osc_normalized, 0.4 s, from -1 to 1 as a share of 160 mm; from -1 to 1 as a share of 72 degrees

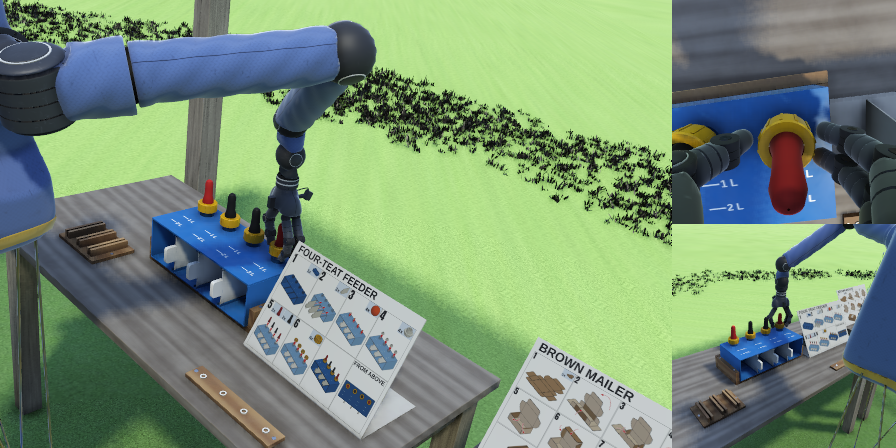R 759 -309 190, 0 0 -100, -38 -92 0, 65, tips 0 -44 176, 15 43 178, -15 43 178. Base. Camera -664 -1280 1093, 79 45 -43, 55 -83 14

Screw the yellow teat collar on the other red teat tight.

[-0.012, -0.003, 0.002, 0.001, 0.000, 0.563, 0.14, 0.000, 0.000, 0.000, 0.000, 0.000, 0.000, 0.000, 0.000, 0.000, 0.000, 0.000, 0.000]
